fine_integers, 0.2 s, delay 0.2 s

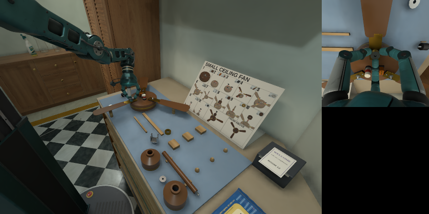R 299 402 88, 0 0 -100, -2 100 0, 24, tips 0 -20 151, 17 10 150, -18 10 151. Base. Camera 441 -378 566, 3 81 -58, 100 -6 -2
29907,40250,8818,267,-31413,-5,2358,0,-1984,15065,1741,1005,15024,-1760,1016,15133,0,0,0

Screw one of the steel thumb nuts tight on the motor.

29911,40239,8811,266,-31409,-7,2855,0,-2079,15032,1797,1037,15112,-2197,1295,15157,-3,-2,3
